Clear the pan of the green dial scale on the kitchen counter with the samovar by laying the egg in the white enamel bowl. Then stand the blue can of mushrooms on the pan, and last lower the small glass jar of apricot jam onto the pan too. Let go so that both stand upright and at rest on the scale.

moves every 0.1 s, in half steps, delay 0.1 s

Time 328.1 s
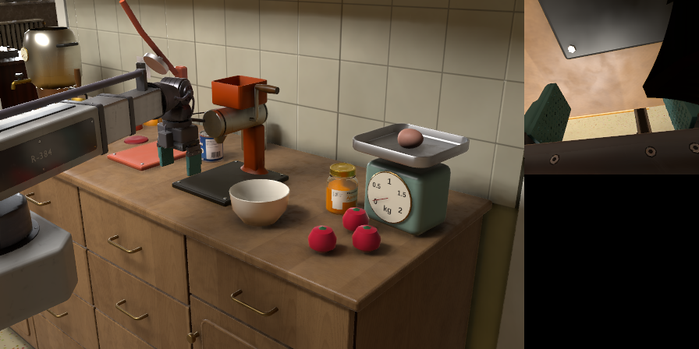C521 R446625584500600500573500431094e436577561

hold
R500496500
R500488500e500488500
R500474500e500474500
R500460500e500462500
R500448500e500454500
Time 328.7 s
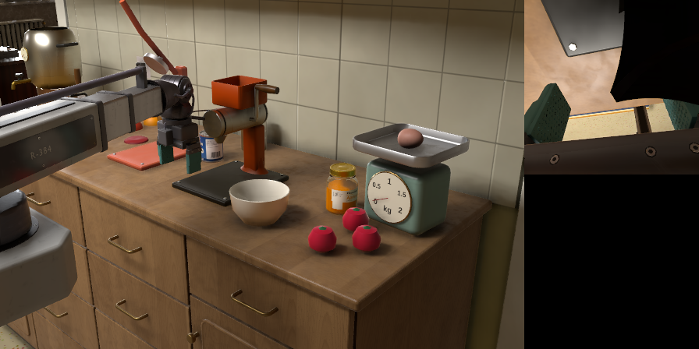C521 R446623584500600500573500431094e436574561

R500438500e500450500
R500438500e500452500
R500438500e500452500
R500438500e500452500
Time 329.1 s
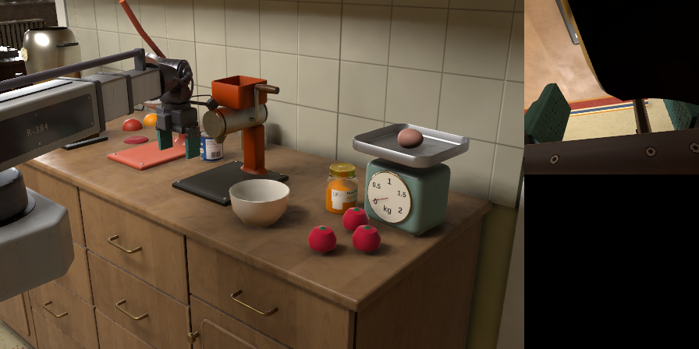C521 R446612584500600500573500431094e436562561

R500438500e500452500
R500440500e500452500
R500438500e500452500
R500438500e500452500
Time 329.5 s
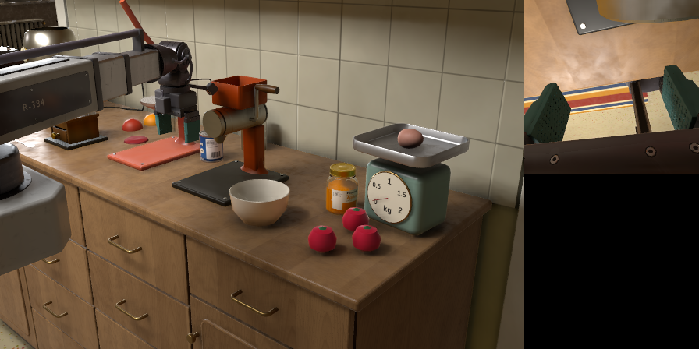C521 R446602584500600500573500431094e436552561

R500440500e500452500
R500440500e500452500
R500438500e500452500
R500440500e500452500
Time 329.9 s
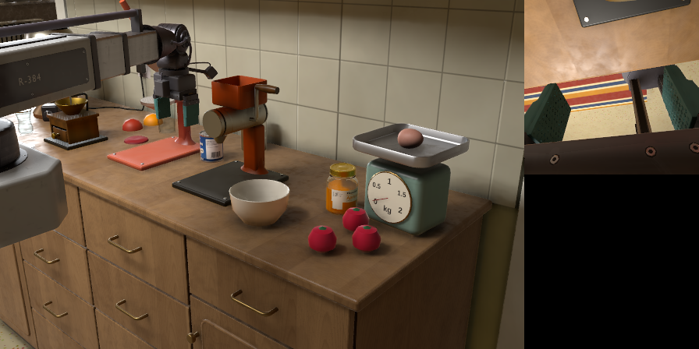C521 R446593584500600500573500431094e436545561

R500450500e500452500
R500462500e500462500
hold
hold
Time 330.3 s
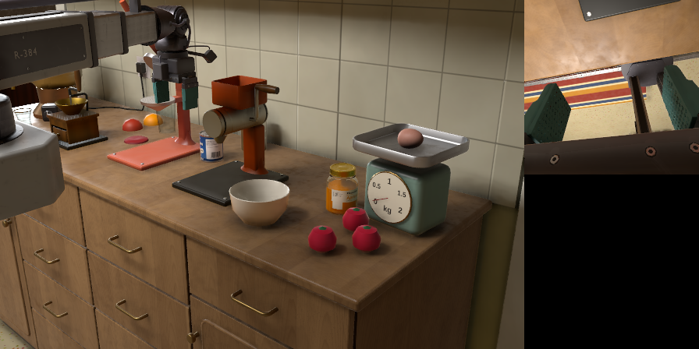C521 R446583584500600500573500431094e436535561

hold
R518500490500506500468
R538500476500516500500
R568500462500526500500
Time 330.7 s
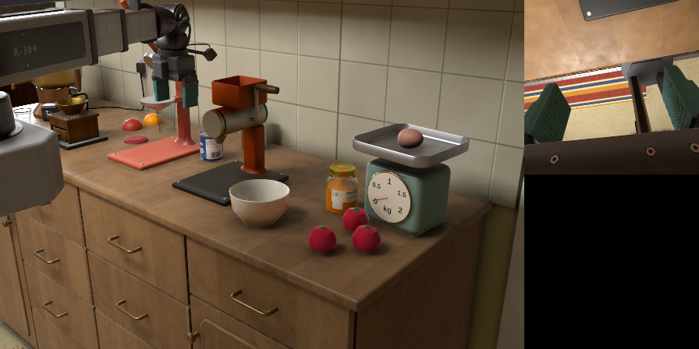C521 R448584583500600500571500429094e439535559

R586500454500532500500
R600500452500536500500
R600500453500536500500
R602500457499536498500
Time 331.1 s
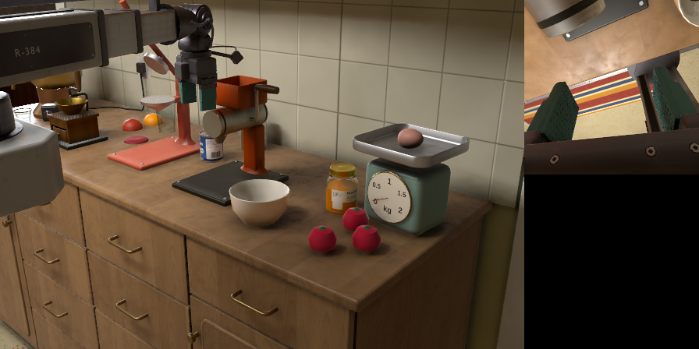C521 R465584574499600500554501416067e454535552

R602500459499536498500
R604500458499536498500
R605500460500536500500
R604500463500536500500
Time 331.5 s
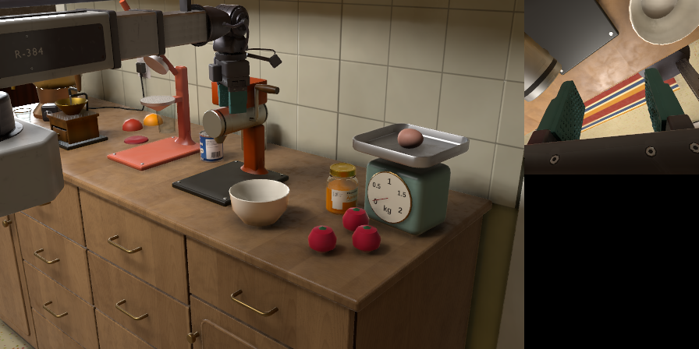C521 R485584565500600500531500405062e471535546

R604500465499536498500
R606500464499536498500
R606500464499536498500
R607500466500538500500
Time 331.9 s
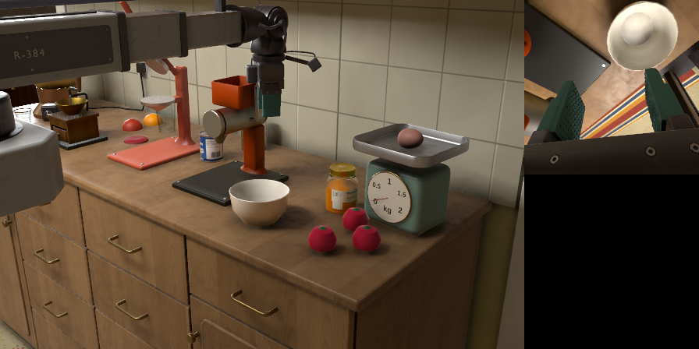C521 R503584559500600501510501401062e485535542

R605500467498538501500
R605500469498536501500
R605500469499536498500
R606500470499536498500
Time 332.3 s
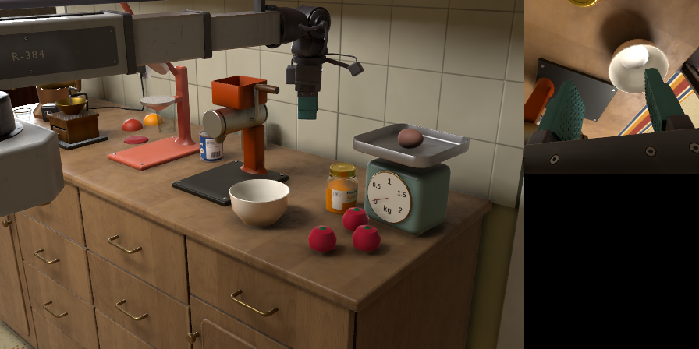C521 R527584552499600500481500402062e509535537

R607500472499536498500
R609500474500536500500
R607500474500536500500
R606500475499536498500
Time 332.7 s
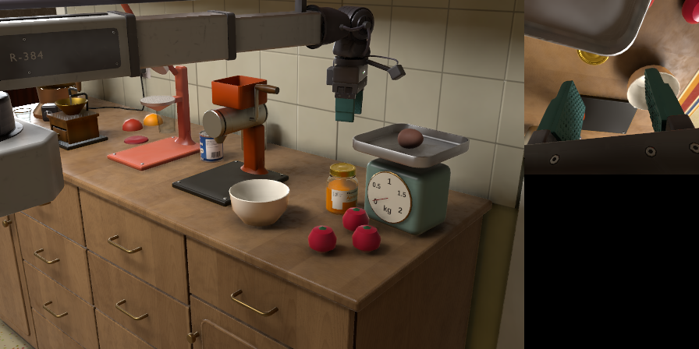C521 R548584546499600500457500410062e530535533

R602500478499534498500
R597500482499532498500
R584500486500528500500
R563500492500520500500
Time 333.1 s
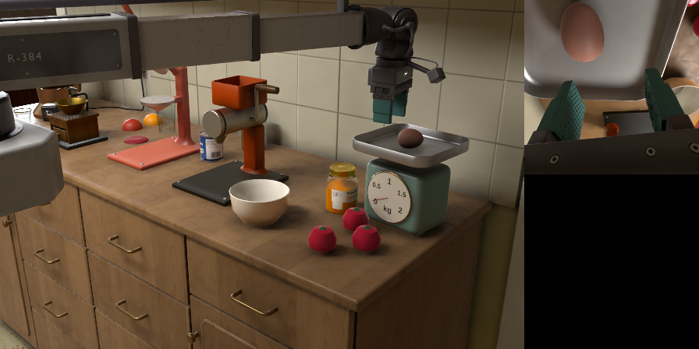C521 R568584542500600500437500422062e548535531

R540498495500514500500
R520498497
hold
hold
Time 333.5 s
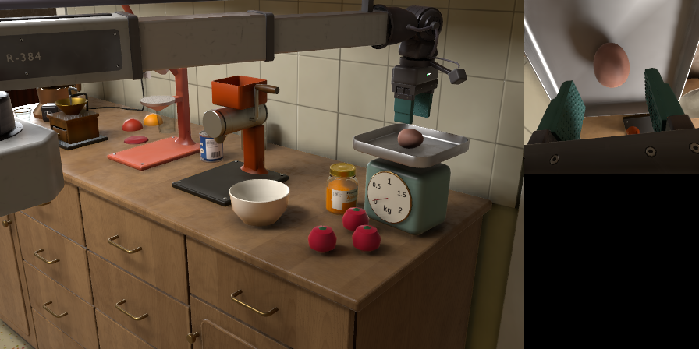C521 R576583541499600500431499428062e553535530

hold
R500506500
R500518500e497518499
R500536500e497534499
R500550500e497546499
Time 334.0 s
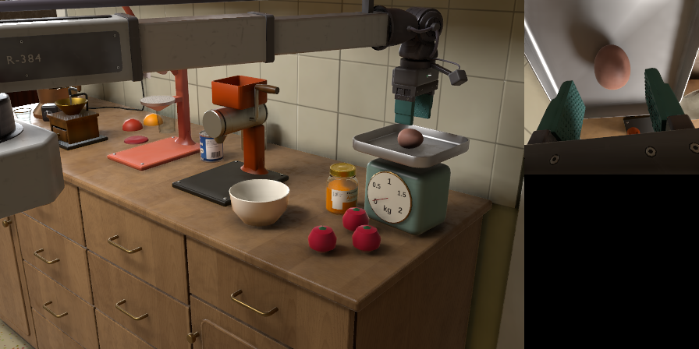C521 R576585541500600500431500427062e553538530

R500556500e497550499
R500554500e497548499
R500542500e497542499
R500524500e497524499
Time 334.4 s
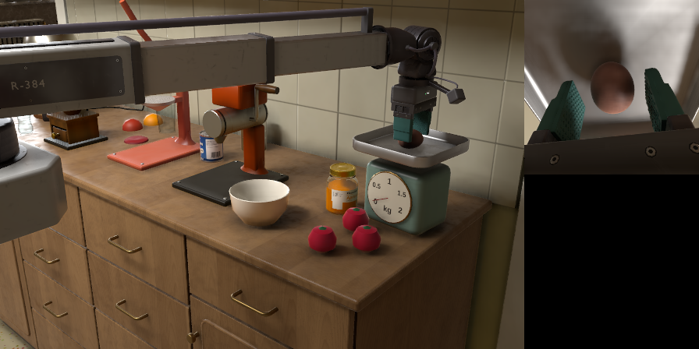C521 R576595541500600500431500427062e553548530

hold
hold
R500498500500500500497
hold
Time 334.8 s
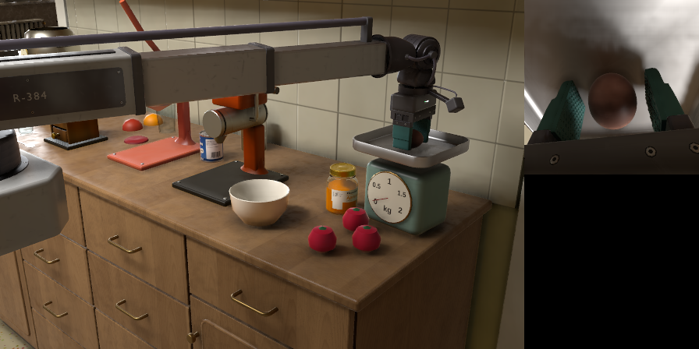C521 R576597541500600500431500427062e553549530

hold
R500500500
hold
R500500500500500500497
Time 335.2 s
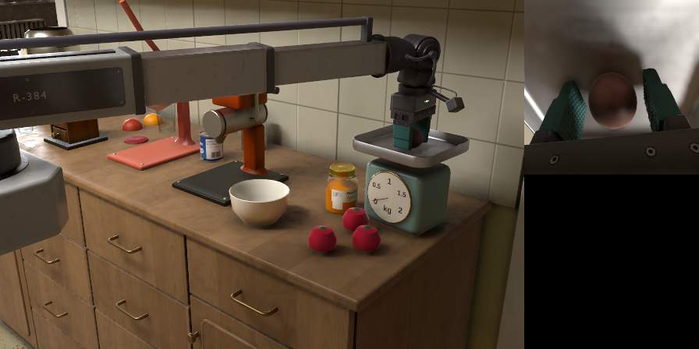C521 R576597541500600500431500427059e553549530

hold
R500500500500500500497
hold
R500500500500500500497
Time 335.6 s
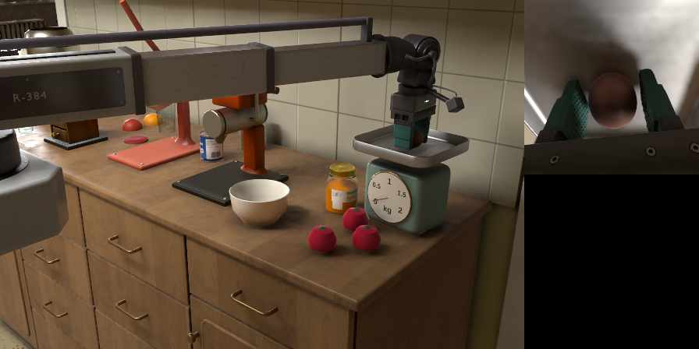C521 R576597541500600500431500427053e553549530

hold
R500500500500500500497
hold
R500500500500500500497
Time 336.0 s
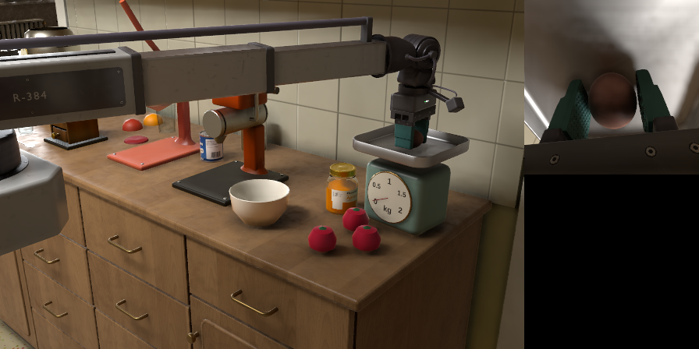C521 R576597541500600500431500427047e553549530

hold
R500500500500500500497
hold
R500500500500500500497
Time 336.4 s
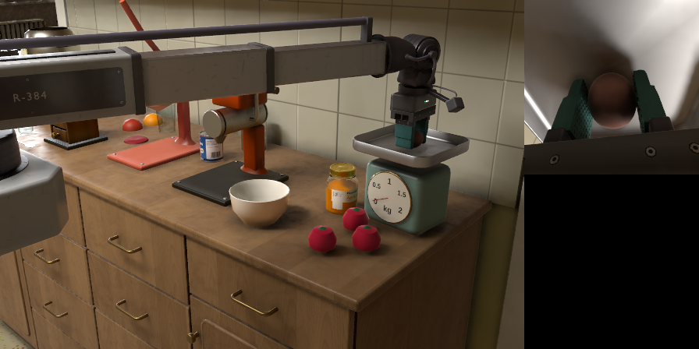C521 R576597541500600500431500427042e553549530

hold
hold
hold
hold
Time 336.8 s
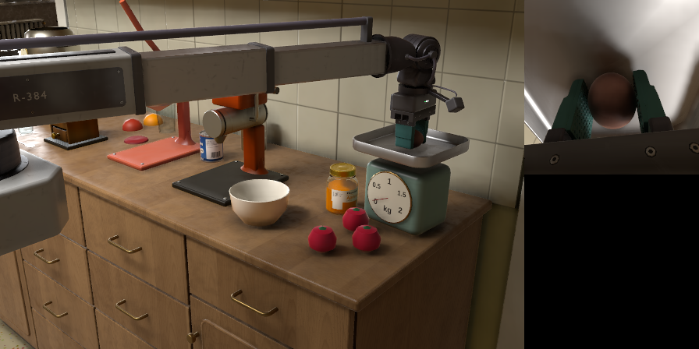C521 R576597541500600500431500427042e553549530

R500496500
R500484500e497484499
R500466500e497468499
R500454500e497456499
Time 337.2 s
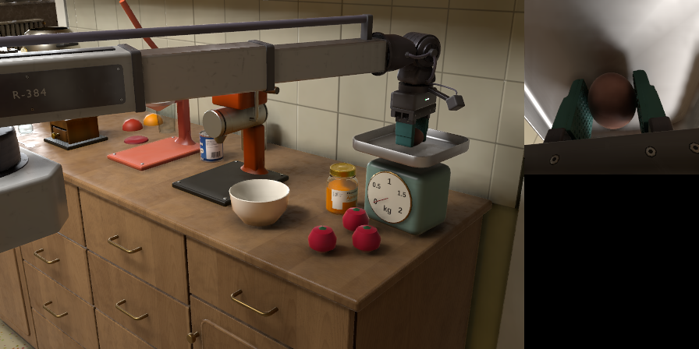C521 R576595541500600500431500427042e553548530

R500452500e497454499
R500464500e497464499
R500482500
hold
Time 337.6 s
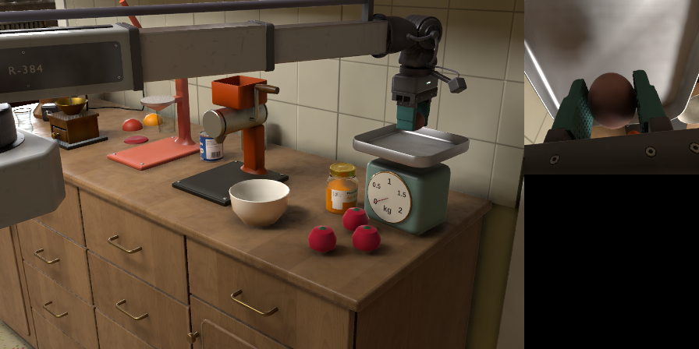C521 R576587541500600500431500427042e553538530

hold
R486502496500492500500
R468500492502484499500
R446500489502474499500
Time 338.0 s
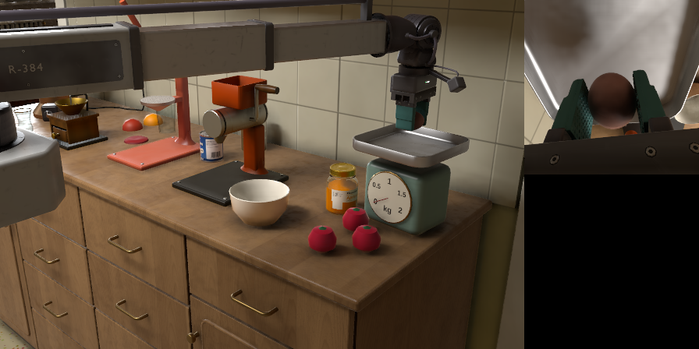C521 R573587540500600500435500424042e551539529

R430500488500466500500
R422500488498462501500
R420500489500460500500
R421500491500460500500
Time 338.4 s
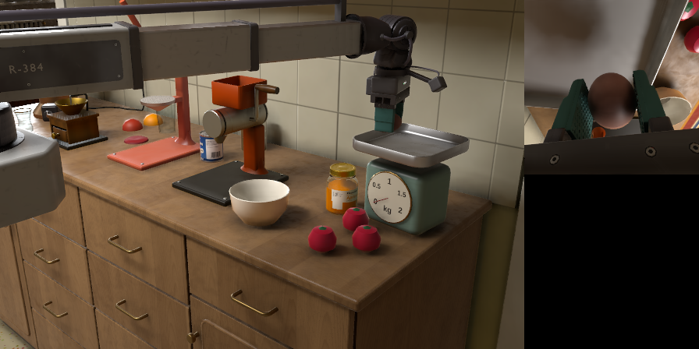C521 R559587538500600500456500410042e536539527

R419500491500460500500
R422500495500462500500
R420500495500462500500
R421498497500462500500
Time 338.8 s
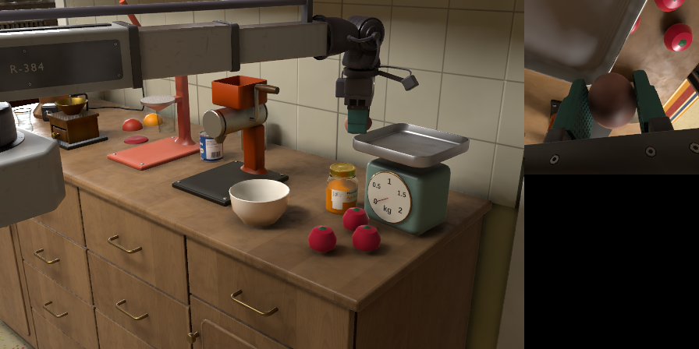C521 R543587537500600500481500402042e521539524

R420500500498460501500
R422500501498462501500
R421500504501462502500
R419500504501462502500
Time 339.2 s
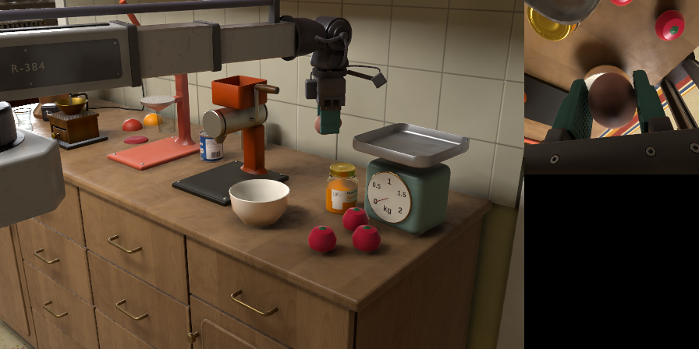C521 R527587537500600500508500400042e505539524

R420500506500460500500
R421500510500460500500
R422500512500462500500
R423500516501462502500
